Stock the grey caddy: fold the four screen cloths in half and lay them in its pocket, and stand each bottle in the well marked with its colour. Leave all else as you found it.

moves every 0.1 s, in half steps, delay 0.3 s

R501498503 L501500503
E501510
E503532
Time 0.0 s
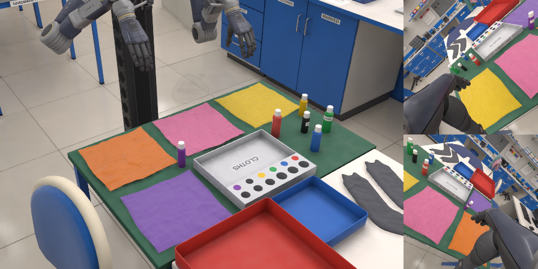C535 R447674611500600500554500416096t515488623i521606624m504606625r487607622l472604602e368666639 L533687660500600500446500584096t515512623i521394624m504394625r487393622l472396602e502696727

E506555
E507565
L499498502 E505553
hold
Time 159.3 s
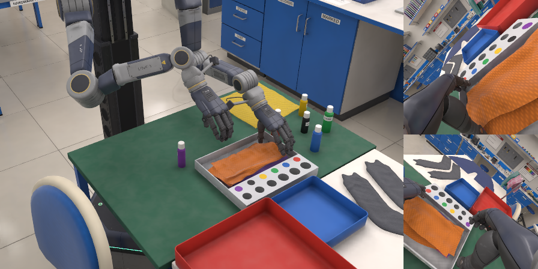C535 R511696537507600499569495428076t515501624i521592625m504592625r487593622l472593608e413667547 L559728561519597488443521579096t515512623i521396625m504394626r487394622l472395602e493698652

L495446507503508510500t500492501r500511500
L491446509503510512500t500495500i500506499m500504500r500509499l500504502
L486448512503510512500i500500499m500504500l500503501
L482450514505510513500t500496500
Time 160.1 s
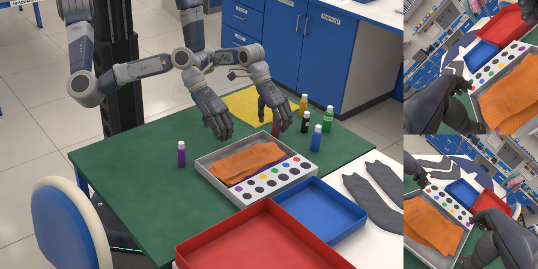C535 R511696537507600499569495428076t515501624i521592625m504592625r487593622l472593608e413667547 L555706565506599491449511585077t515500625i521407626m504407626r488407621l472406607e498695646

L487482511502504504500t500501500i500499500
L493490507502502504500m500499500l500501501
Lm500499500l500499500
hold
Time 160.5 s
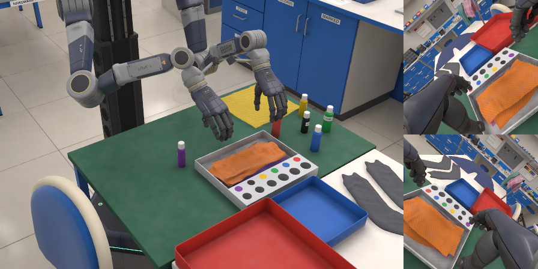C535 R511696537507600499569495428076t515501624i521592625m504592625r487593622l472593608e413667547 L550699568500600493453506588074t515498625i521408626m504408625r488407621l472407608e500694644

hold
hold
hold
B500504500
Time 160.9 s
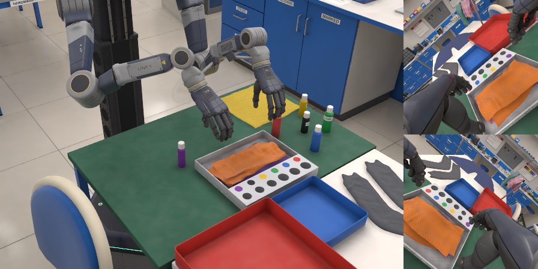C535 R511696537507600499569495428076t515501624i521592625m504592625r487593622l472593608e413667547 L550698568498600493453505588076t515499625i521408626m504408625r488407621l473406608e500693643

B500516500
B500531500
B500543500
B500547500
B500542500
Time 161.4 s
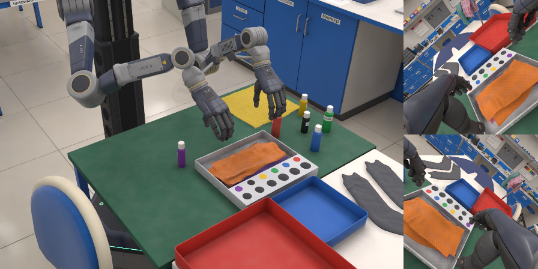C535 R515696540507600500569495428076t515501624i521592625m504592625r487593622l472593608e419667551 L554698571499600494453505588076t515499625i521408626m504408625r488407621l473406607e506693647

B500530500
B500514500
hold
hold
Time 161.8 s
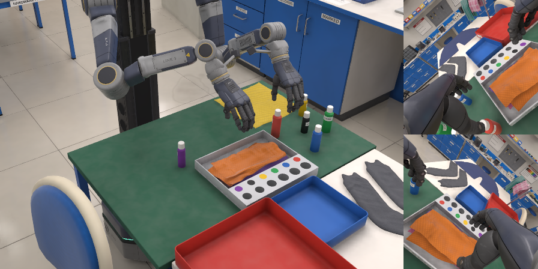C535 R532696552506600499569495428076t515501624i521592625m504592625r487593622l472593608e433667562 L571699583497600493453505588076t515499625i521408626m504408625r488407621l473406607e521693658

hold
hold
hold
hold
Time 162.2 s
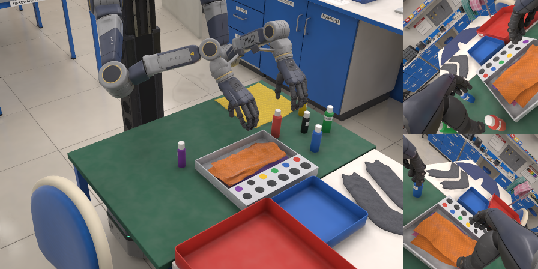C535 R530696551507600499569495428076t515501624i521592625m504592625r487593622l472593608e433667562 L569698582499600494453505588076t515499625i521408626m504408625r488407621l473406607e521693658

hold
hold
hold
R495498521 L494498518
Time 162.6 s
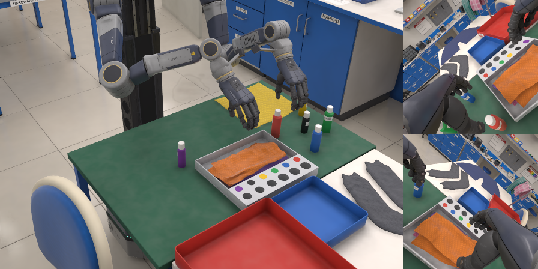C535 R532696552506600499569495428076t515501624i521592625m504592625r487593622l472593608e434667562 L571698583498600493453505588076t515499625i521408626m504408625r488407621l473406607e521693658

R491500543 L491498540
R488500568502498501500 L486500561502500501500
R488500582 L484500574
R489504588502500501500e516510512 L485498580502498501500
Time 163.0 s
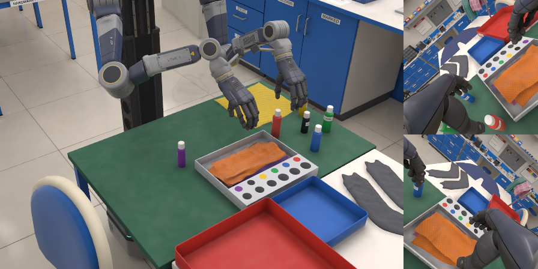C535 R531696554507600499569495428076t515501624i521592625m504592625r487593622l472593608e434668563 L570698585498600493453505588076t515499625i521408626m504407625r488407621l473406607e520695660

R490506586502500501500 L489498581503498502500
R494506584502498504500 L493500579
R499506583 L496500578
R502508583502500501500 L497500579503500502500
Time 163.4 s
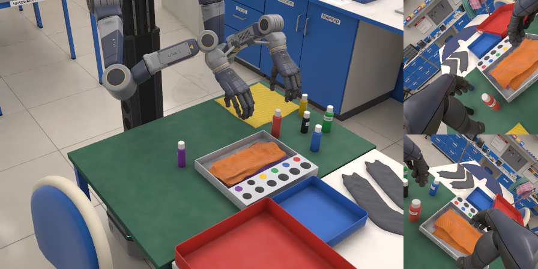C535 R529696572506600500570496428076t515501624i521592625m504592625r487593622l472593608e436671566 L567698601498600494452504588076t515499625i521408626m504407625r488407621l473406607e515698669

R504510584e538504522 L500502579
R510512586 L505506580
R516516585 L509514580500498500500
R520522586502498501500 L515522582
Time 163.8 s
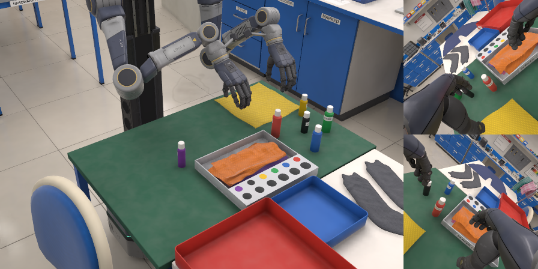C535 R529698590505600502570498429076t515501624i521592625m504592625r487593622l472593608e444673571 L566698619496600496452502588076t515499625i521408626m504407625r488407621l473406607e510699676

R521526584 L518526582
R521530581e545500540 L517532579
R519532573e539500538 L515536572
R516538563e529506538 L512542563
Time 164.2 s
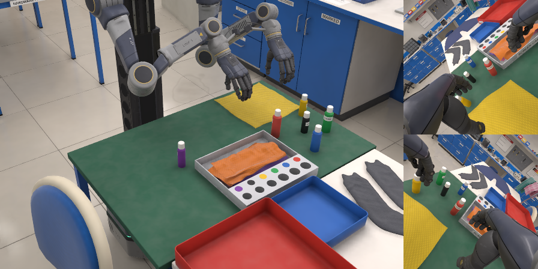C535 R533702609504600502571498429076t515501624i521592625m504592625r487593622l472593608e455674579 L569702637496600496451502587076t515499625i521408626m504407625r488407621l473406607e504700681

R509548556e519510536 L508548555
R505552545e509512529 L506552543
R503554534e503514524 L504554532
R501546523e500512517 L501546523
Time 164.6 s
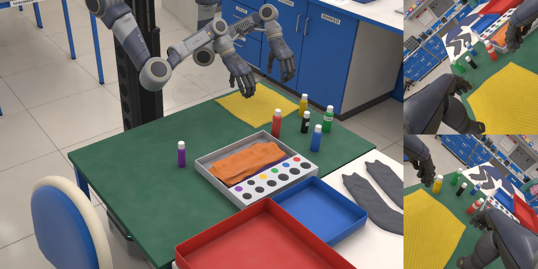C535 R537711624504600502571499429076t515501624i521592625m504592625r487593622l472593608e462675588 L573711652496600496451502587076t515499625i521408626m504407625r488407621l473406607e499700683

R501532513e499508512 L500532514
R498516506e498504506 L500516507
hold
L497498500
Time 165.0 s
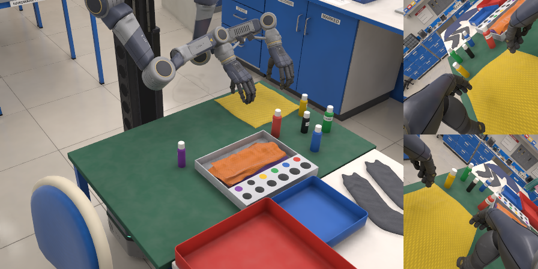C535 R538722631504600502571499429076t515501624i521592625m504592625r487593622l472593608e463678592 L574722658496600496451502587076t515499625i521408626m504407625r488407621l473406607e495700685

R497498500
R497500500
R496506499 L495504497
R493512495 L493512493
R493520493 L491520491
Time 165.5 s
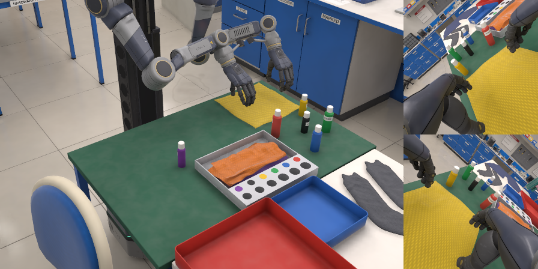C535 R538723632504600502571499429076t515501624i521592625m504592625r487593622l472593608e463678593 L574723659496600496451502587076t515499625i521408626m504407625r488407621l473406607e495700685

R492526494500502497500 L491524491500502500500
R492528497 L493528493
R497528498 L495530497
R498528499 L496526499
